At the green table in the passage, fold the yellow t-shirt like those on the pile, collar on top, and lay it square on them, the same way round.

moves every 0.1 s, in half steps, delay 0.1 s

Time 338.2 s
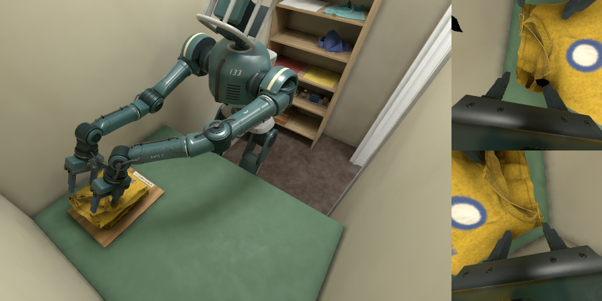C546 R377681371470587461450451429067e427644458 L403680351456585471550549571071e499626386

R490490490493500504500 L491490487491500505500
R490486490493500504500 L492488488493498504500
R493484490494500505500 L492486491494500505500
R495484491496500504500 L495484491496500504500
R495480491494500503500 L496482493494500503500
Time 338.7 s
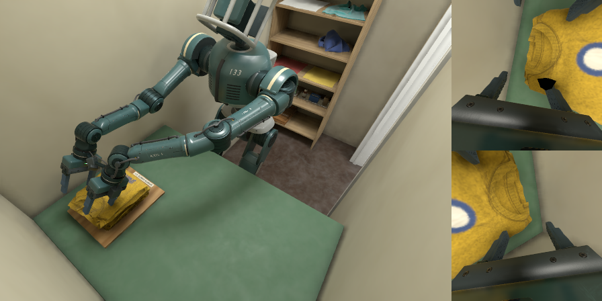C546 R375677368466583455453444432077e427644458 L400677348452581466547556568077e499625387

R495482494 L495480494
R496484496497500503500 L496482496497500503500
R500488497 L497488497
R500496500
hold
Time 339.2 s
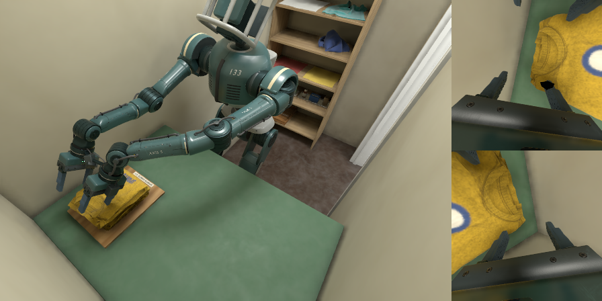C546 R374673367465581453454441434077e426643458 L399673347451579463546559566077e499624386

hold
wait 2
R500490500 L501490501
R501478501 L501478501e500480494
R503470503501500499500 L504470502501500499500
R503470503 L506470503
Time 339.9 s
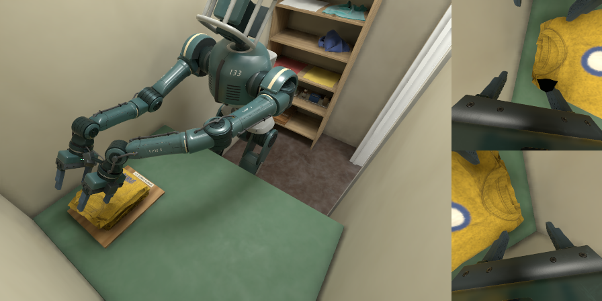C546 R374670367465581453454442433077e426643458 L399669347451579463546559566077e499622386

R506468503501500499500 L507468505503500497500
R507466505501500499500 L507466507503500497500
R508466509503500497500 L510466507503500497500
R511468512504500496500 L512468510504500496500
R512468513504500496500 L515470513504500496500
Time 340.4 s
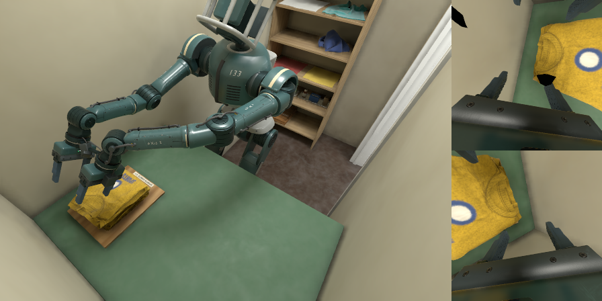C546 R376661368467583455452444432077e425639457 L402660349453581466547556568077e501616384

R515470516506500497500 L516472518504500496500
R516474518506500497500 L516472518506500497500
R518478519504500496500 L516476518506500497500
R516482518504500496500 L518480516504500496500
R514486515 L515484516
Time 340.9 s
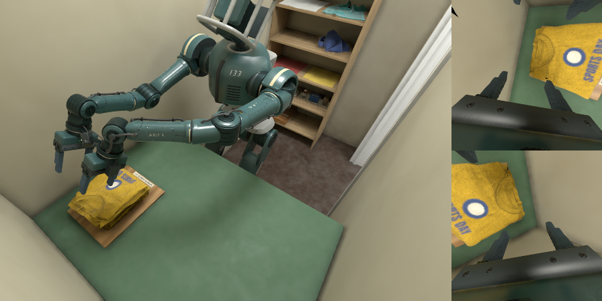C546 R380654373469586459451449430077e424638458 L406653353455584469549551570077e504612380

R508490509 L508492509501500499500
R503498503501500499500
hold
hold
hold
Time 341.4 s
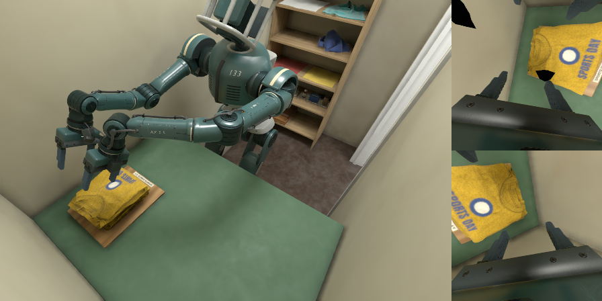C546 R382652375470587460450450429077e424639458 L408651355456585470549550571077e506610379

hold
R500500500
L499502501
hold
R500500500
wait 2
B496500500
B487499500
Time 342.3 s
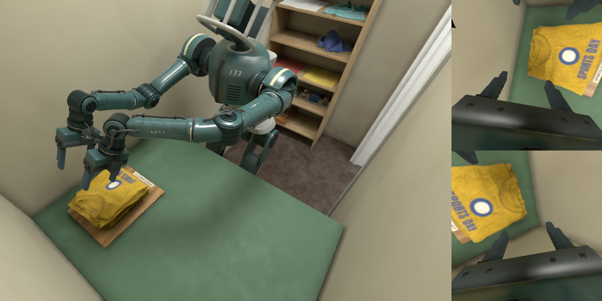C546 R382652375470587460450450429077e424639458 L407652355456585470550550571077e506610379

B475498500
B462498500
B452497500
B444497500
B439496499
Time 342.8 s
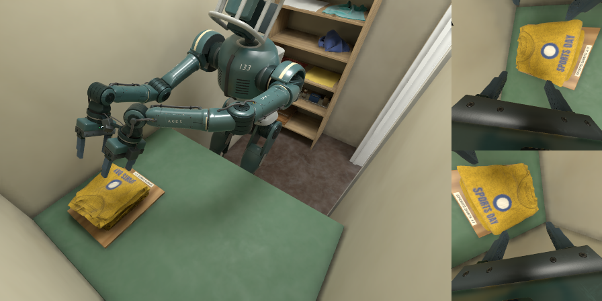C546 R394652389470587460450450429077e434639470 L419652369456585470550550571077e516610391

B437496499
B439496500
B444497500
B451497500
B461498500
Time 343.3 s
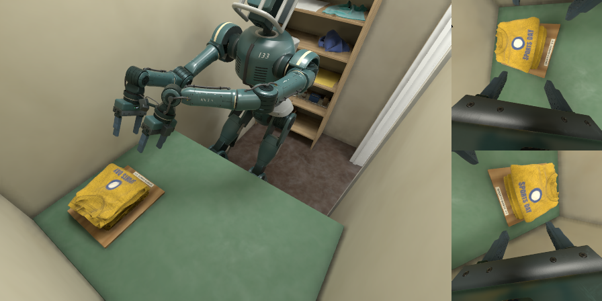C546 R414652415470587460450450429077e455639496 L440651395456585470550550571077e537610417

B473498500
B486499500
hold
hold
hold
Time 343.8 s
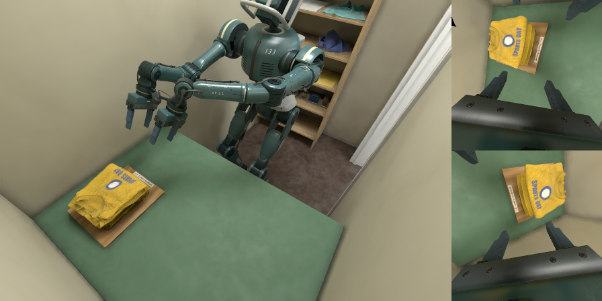C546 R421652423470587460450450429077e463639506 L446651403456585470550550571077e545610427

hold
hold
hold
hold
hold
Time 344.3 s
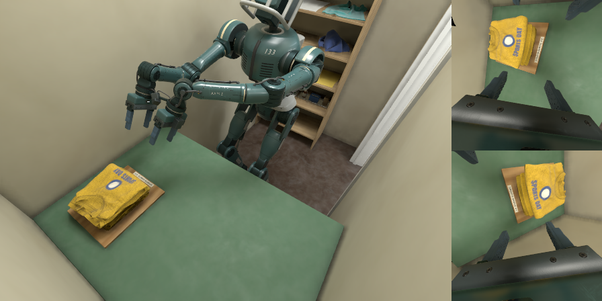C546 R421652422470587460450450429077e463639506 L446652403456585470550550571077e545610427

hold
hold
hold
hold
hold
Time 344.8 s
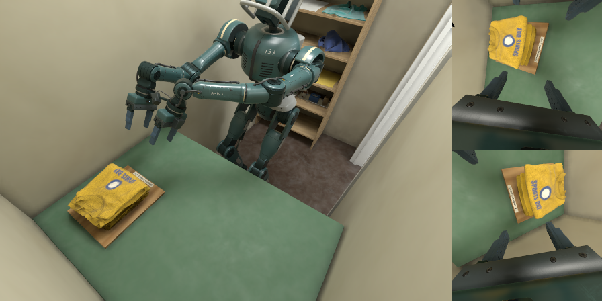C546 R421652422470587460450450429077e463639506 L446652403456585470550550571077e545610427

done
